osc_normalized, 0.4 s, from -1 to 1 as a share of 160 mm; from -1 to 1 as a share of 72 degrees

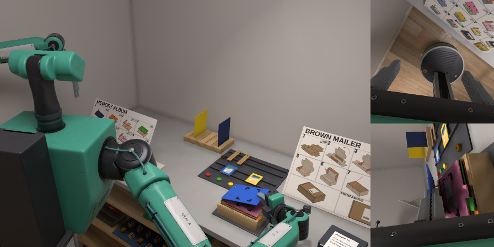R 299 -632 114, 83 51 -22, -11 -23 -97, 1. L 454 211 394, 0 0 -100, 0 -100 0, 110. Base. Camera -703 -574 893, 87 20 -44, 22 -98 0

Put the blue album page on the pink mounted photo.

[0.001, -0.001, -0.017, 0.000, 0.000, 0.000, 0.99, 0.000, 0.000, 0.000, 0.000, 0.000, 0.000, -1.00, 0.000, 0.000, 0.000]
